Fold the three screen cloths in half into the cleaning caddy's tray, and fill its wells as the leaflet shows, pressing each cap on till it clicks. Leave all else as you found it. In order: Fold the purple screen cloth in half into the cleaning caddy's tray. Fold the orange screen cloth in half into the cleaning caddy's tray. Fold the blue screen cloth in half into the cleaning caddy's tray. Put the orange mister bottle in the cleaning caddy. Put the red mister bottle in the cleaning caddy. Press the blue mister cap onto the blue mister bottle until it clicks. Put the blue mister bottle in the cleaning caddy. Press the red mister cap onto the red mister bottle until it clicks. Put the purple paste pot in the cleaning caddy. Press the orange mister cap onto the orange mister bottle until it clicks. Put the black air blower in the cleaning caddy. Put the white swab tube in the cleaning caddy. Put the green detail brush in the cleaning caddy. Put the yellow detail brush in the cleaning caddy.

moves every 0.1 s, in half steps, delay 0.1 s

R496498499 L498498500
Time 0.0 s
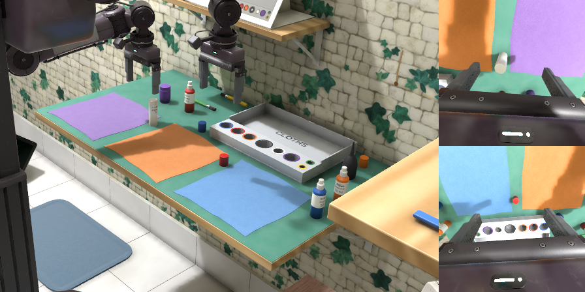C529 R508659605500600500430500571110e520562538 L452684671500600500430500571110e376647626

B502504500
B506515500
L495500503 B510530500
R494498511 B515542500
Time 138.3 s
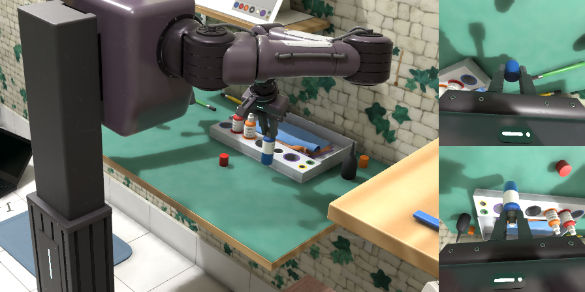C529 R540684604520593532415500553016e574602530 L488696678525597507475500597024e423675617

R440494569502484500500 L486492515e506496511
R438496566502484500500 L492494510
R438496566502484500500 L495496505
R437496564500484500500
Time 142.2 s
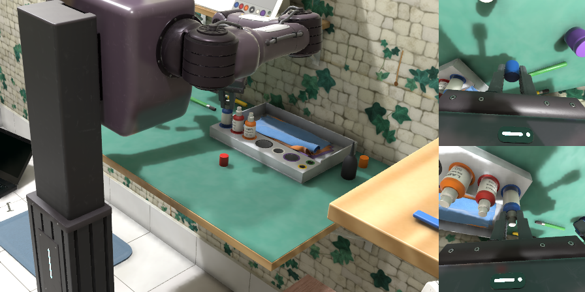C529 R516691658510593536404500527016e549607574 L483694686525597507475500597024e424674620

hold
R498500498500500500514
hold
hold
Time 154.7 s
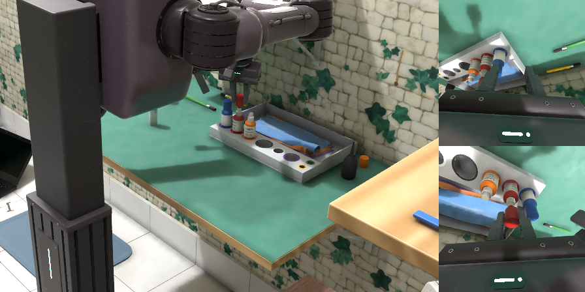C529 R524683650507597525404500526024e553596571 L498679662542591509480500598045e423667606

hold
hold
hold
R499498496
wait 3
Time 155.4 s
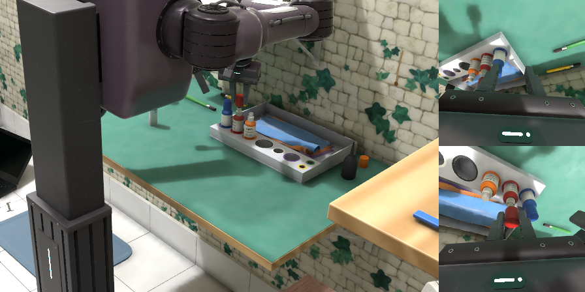C529 R524683650507597525404500527024e553596571 L498679662541591509480500598045e423667606

R501504494
R502508492
R499510494
R501510496
R500510498
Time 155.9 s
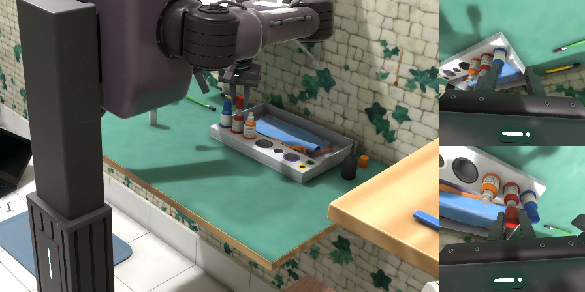C529 R524685649507597525404500527024e553597570 L498679662541591509480500598045e423667606

R500510498
R498510498
R499510496
R499510496
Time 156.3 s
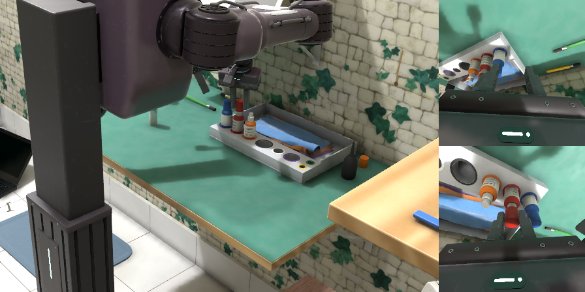C529 R524687649507597525404500527024e553599570 L498679662541591509480500598045e423667606

R500510498
hold
R498500498
hold
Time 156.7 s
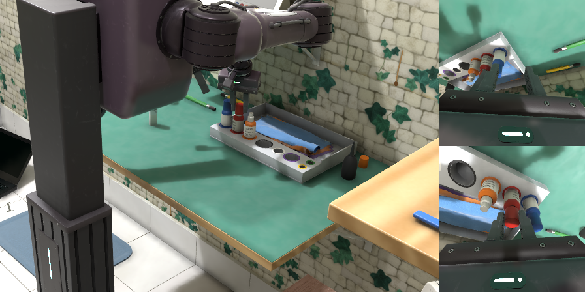C529 R524690649507597525404500526024e553600570 L498679662541591509480500598045e423667606

hold
R499500496
R501504496
R500506498
R500506498
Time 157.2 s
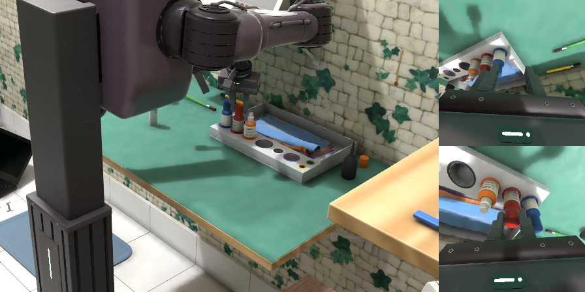C529 R524690649507597525404500527024e553600570 L498679662541591509480500598045e423667606

R499506496
R501510496
L500500500
hold
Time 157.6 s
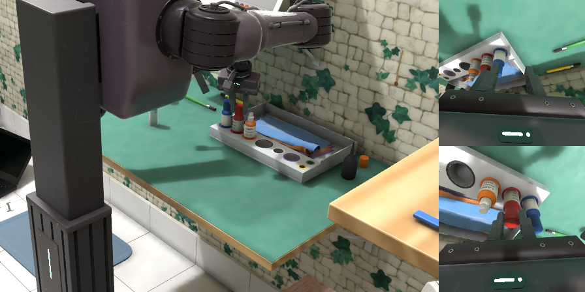C529 R524691649507596525404500526024e553600570 L498679662541591509480500598045e423667606

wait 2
R500512498
R500514498
R501518496
R501520496
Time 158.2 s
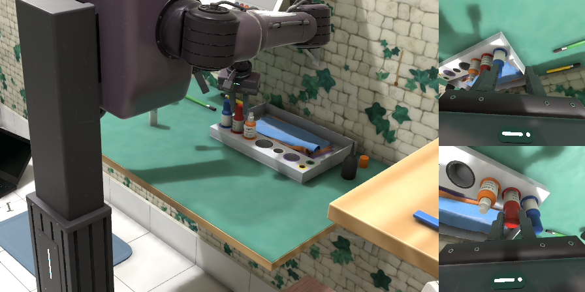C529 R524691649507597525404500527024e553601571 L498679662542591509480500598045e423667606

R501522496
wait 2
R501516496
R501510496
R501504496
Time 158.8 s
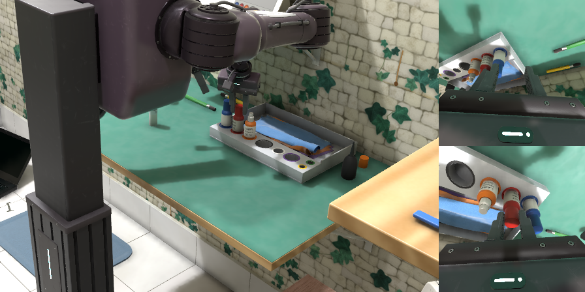C529 R524691649507596525404500527024e553601570 L498679662542591509480500598045e424667606

R501498496
R499492496
R498488498
R498488498
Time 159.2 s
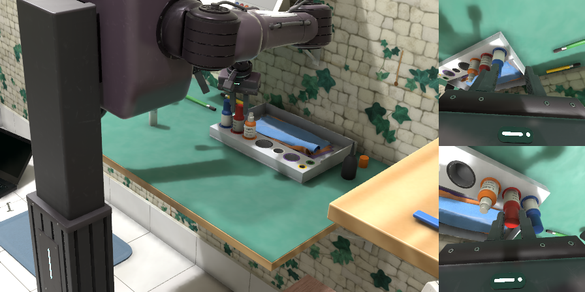C529 R524690649507597525404500527024e553601570 L498679662541591509480500598045e423667606

hold
hold
hold
R501502496
R501506496
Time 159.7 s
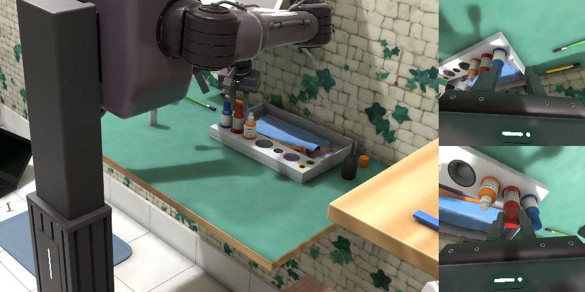C529 R524689649507597525404500527024e553600570 L498679662541591509480500598045e423667606

R500508498
R498506498500500500510
R498502498500500500508
hold
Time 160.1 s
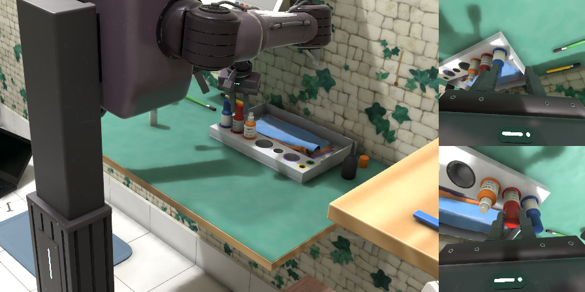C529 R524691649507597525404500527024e553601570 L498679662541591509480500598045e423667606

hold
hold
hold
hold
hold
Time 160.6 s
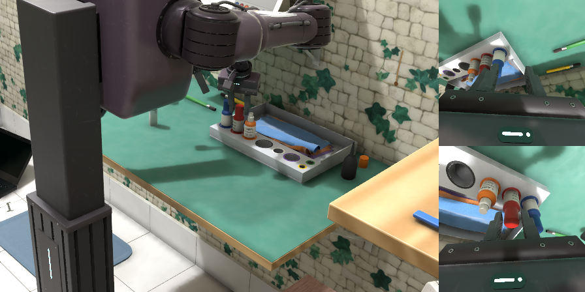C529 R524691649507597525404500527032e553601570 L498679662541591509480500598045e423667606

R499482496
R502466492e507478495
R517458477502500500500e520472482
R533460460
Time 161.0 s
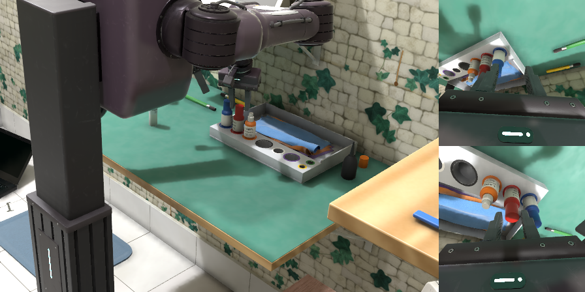C529 R524686648507597525404500526032e554599570 L498679662542591509480500598045e423667605

R551476444502500500500
R565492434502500498503
R571500429
R568500431502500500500e544492420
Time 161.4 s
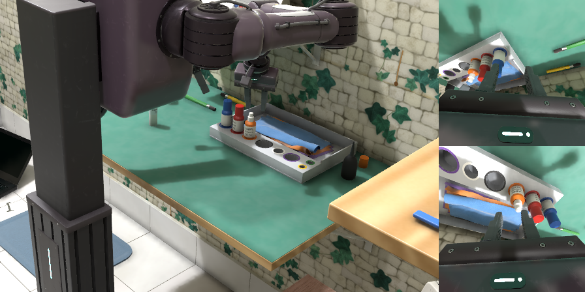C529 R536682636508596527404501527032e564595557 L498679662541591509480500598045e423667605

R569500435502500500500
R572502440
R580506452
R587510468502500500500
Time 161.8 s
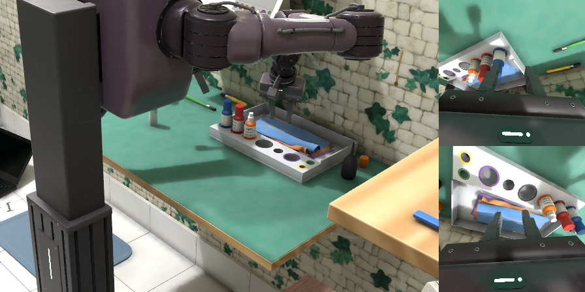C529 R553683622508596528404500526035e572594539 L498679662541591509480500598045e423667605

R591512485e508498465
R595512498500500498503
R593512504
R591514503
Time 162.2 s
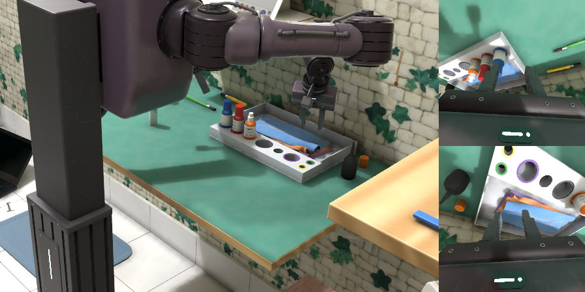C529 R573685619508596528404500526035e574594530 L498679662541591509480500598045e423667605

R593514504
R593514504
R591518503
R585524502e490510537
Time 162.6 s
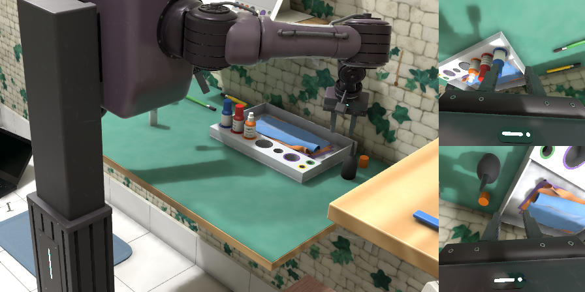C529 R595689620508596528404500526038e574596532 L498679662541591509480500598045e423667605

R569542501
R551554501
R529552496
R515538497
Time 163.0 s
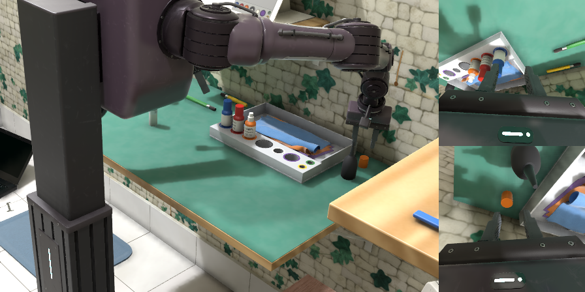C529 R609700621508596528404500526038e572601539 L498679662541591509480500598045e423667605

R504518499
R498504498
hold
hold
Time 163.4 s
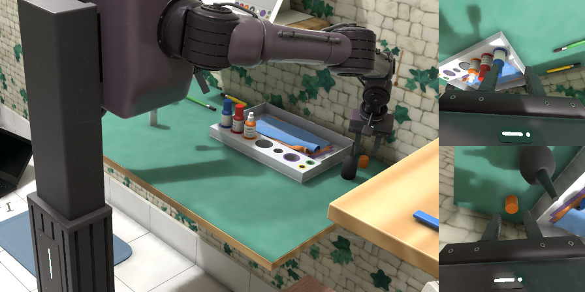C529 R611703620508596528404500526038e570604542 L498679662541591509480500598045e423667605

hold
hold
R496498499
R496496501
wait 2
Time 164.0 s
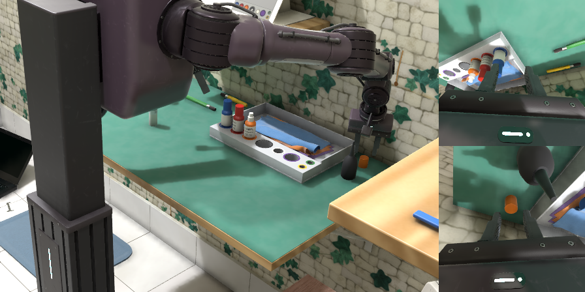C529 R611703621508596528404500526038e570604542 L498679662541591509480500598045e423667605

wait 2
L495500503502498502500
L491502512503496505500
L487504524505494507500e500498510
L483504533508490508500e498498510
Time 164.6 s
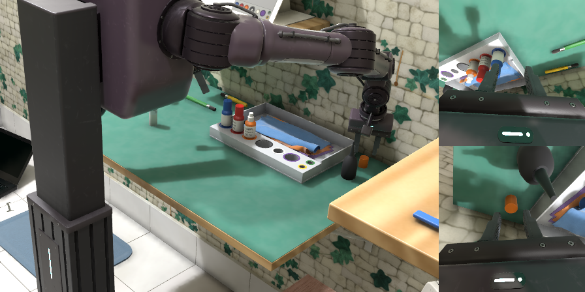C529 R611703621508596528404500526038e570604542 L498680663540591510478498598045e422667607

L479506540510486510500e493498513
L477506550512484511500e490498516
L475504558516482512500e489496520
L474500564518482512500e485496523
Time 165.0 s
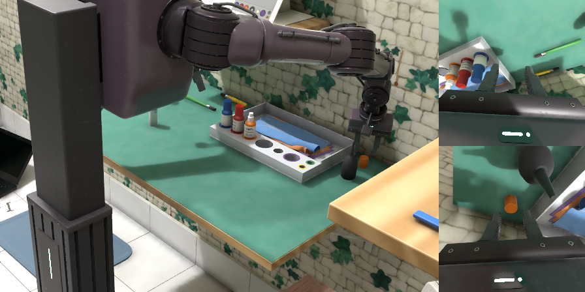C529 R611703621508596528404500526038e570604542 L494681673531593520469489595045e420666610

L475498570521480509500e482494525
L478496573523480507500e482492527
L480494575526480504500e480490528
L482492574525482499500e478490528
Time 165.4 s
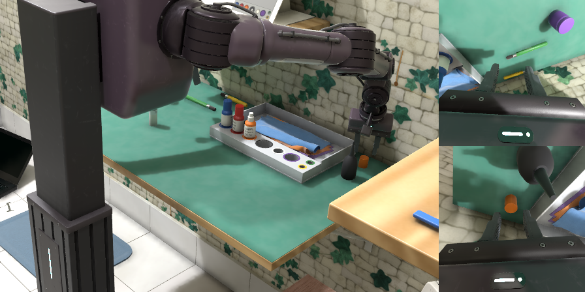C529 R611703621508596528404500526038e570604542 L489681688519590538457473586045e415665615

L487490571523484497500e477490530
L492492566522486493500e475486531
L493494560521488490500e474484533
L494496554517492487500e474482533
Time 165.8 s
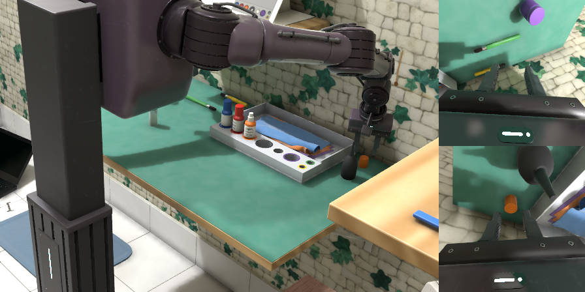C529 R611703621508596528404500526038e570604542 L487680704514582556446459574045e409662622

L496502546512494484500e475482531
L494508536506496483500e477480530
L490512527499496484500e477478530
L486516519494496482500e477478530
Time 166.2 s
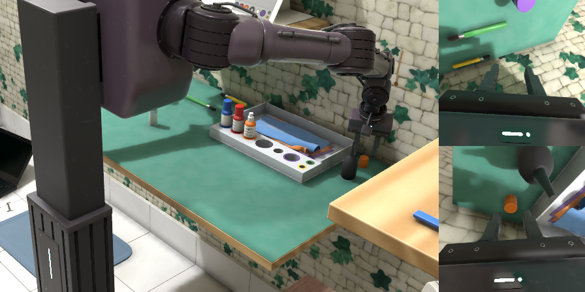C529 R610703621508596528404500526038e570604542 L486680715519574564438459567045e403658629

L483520511489496483500e479478530
L477524503485496484500e481478529
L470524498480494488500e482476525
L465522492478492489500e487476524
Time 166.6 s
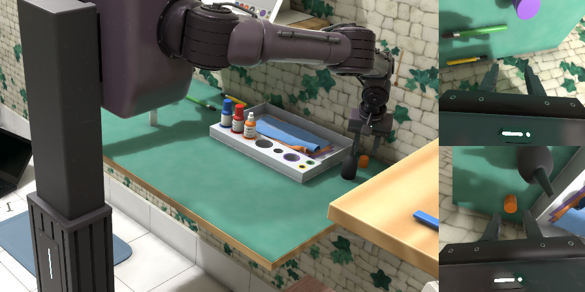C529 R610703621508596528404500526038e570604542 L482685718526576559431472567045e396653635

L464520488477490491500e487478524
L460520485477490493500e489480522
L461516483479488495500e492482519
L461512483480488498500e494482517
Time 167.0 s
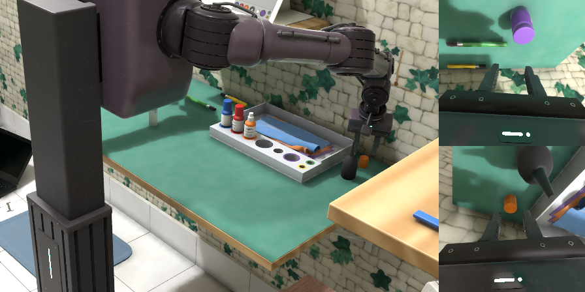C529 R610703621508596528404500526038e570604542 L474690717528583548425488565045e392648639

L465510484482490500500e499484516
L470506485484492501500e501488515
L476504489488492499500e501490513
L481502492492494500500e502494509
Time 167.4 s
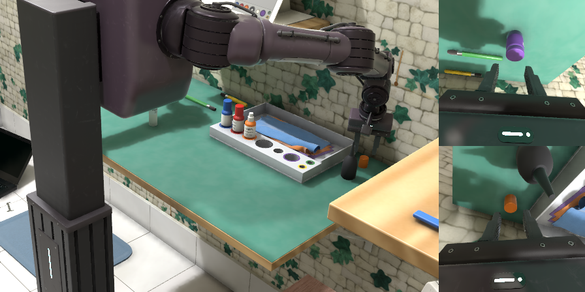C529 R610703621508596528404500526038e570604542 L467693714526589538420497560045e389644641

L489500494494498501500e505498507
hold
L498498498
hold
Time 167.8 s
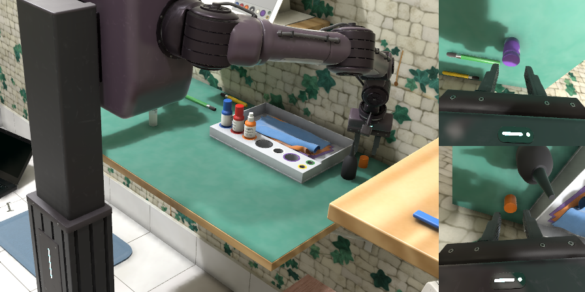C529 R610703621508596528404500526038e570604542 L464693713525591534419500558045e389643642

hold
R499502496 L500502498502500500503
R498508498 L504508501500500500505
R500514498 L506516501500500500500
R500518498 L505522503
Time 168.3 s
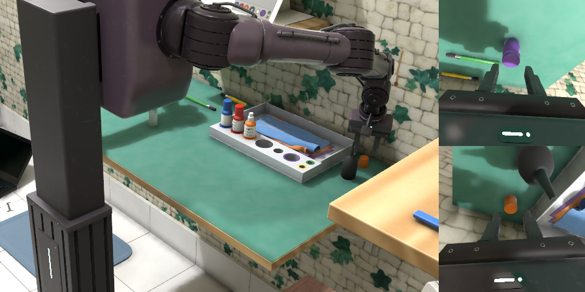C529 R610704621508596528404500527038e570605542 L465695713524591534419500558045e389644642

R500522498 L503528503
R498522498 L505526503
R498520498 L504526501
R498516498 L502524500
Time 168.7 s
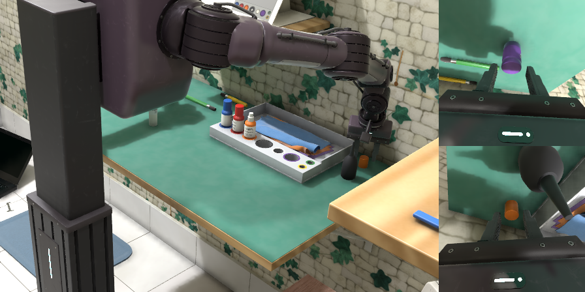C529 R611709621508596528404500526038e569608544 L466701714524591534419500558050e390645642

R498510498 L500520500
R497506497 L500512500
R499502496
L500498498
